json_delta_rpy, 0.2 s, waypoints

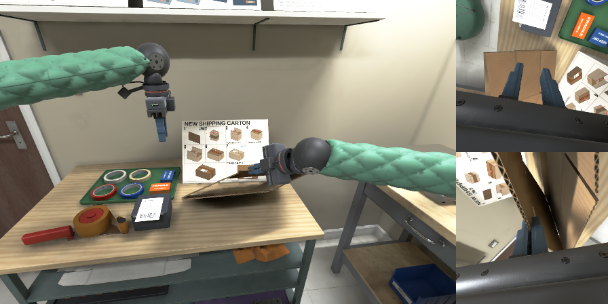R 723 -68 231, 59 60 -55, -62 -10 -78, 3. L 749 210 338, 0 0 -100, 99 17 0, 28. Base. Camera 155 1 572, 90 2 -44, 2 -100 0

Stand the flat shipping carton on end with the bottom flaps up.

{"right": {"position": {"x": 22.2, "y": 3.3, "z": 40.8}, "rotation": {"roll": -1.8, "pitch": 11.2, "yaw": -0.3}, "grip": 0.00}, "left": {"position": {"x": 2.7, "y": -4.6, "z": 14.4}, "rotation": {"roll": -0.1, "pitch": -0.1, "yaw": 0.0}}}
